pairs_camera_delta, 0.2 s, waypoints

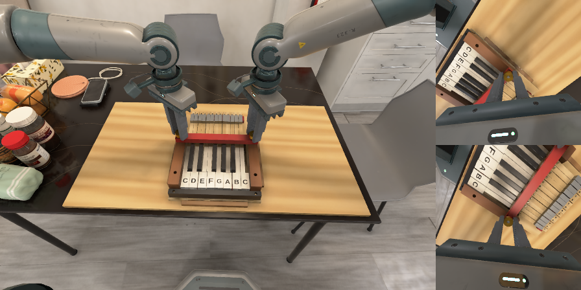R 106 -32 615, 0 62 78, -40 -72 57, 25. L -113 -37 621, 1 62 78, -75 -51 41, 25. Base. Head 2 51. Camera 565, 0 -62 -78

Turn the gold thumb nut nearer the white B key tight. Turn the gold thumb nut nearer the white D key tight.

R: position x=-1 y=-1 z=+0 rotation rx=-0.1 ry=-6.1 rz=-7.6 grip=+11 | L: position x=+0 y=+0 z=+0 rotation rx=-0.1 ry=-5.9 rz=-7.4 grip=+11 | base forward=+1 left=+0 turn_left=+0.0 | head pan=-0.4 tilt=-0.1
